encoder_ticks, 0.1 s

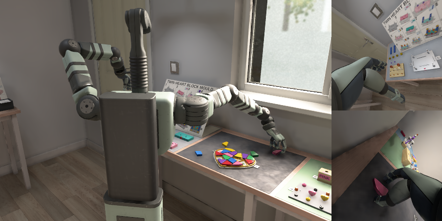R joints 97 26 -30 49 16 -57 91, 427 -632 23, 0 0 -100, -73 -69 0, 46, tips 13 10 104, 20 69 106, 5 68 106, -8 34 55. L joints 155 31 39 108 50 -13 -20, 524 202 307, 0 0 -100, -100 0 0, 81, tips 13 10 103, 18 -89 104, 3 -89 105, -11 -90 102. Torso joints 690. Base. Camera -914 -262 661, 94 16 -31, 16 -99 -2
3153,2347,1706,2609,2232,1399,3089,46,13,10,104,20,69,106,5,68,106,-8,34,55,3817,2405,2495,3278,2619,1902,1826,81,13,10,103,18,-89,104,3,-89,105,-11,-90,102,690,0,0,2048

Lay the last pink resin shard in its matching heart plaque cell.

3131,2353,1716,2588,2229,1398,3095,28,13,21,104,20,58,106,5,57,106,-8,33,55,3817,2405,2495,3278,2619,1902,1826,81,13,10,103,18,-89,104,3,-89,105,-11,-90,102,690,0,0,2048
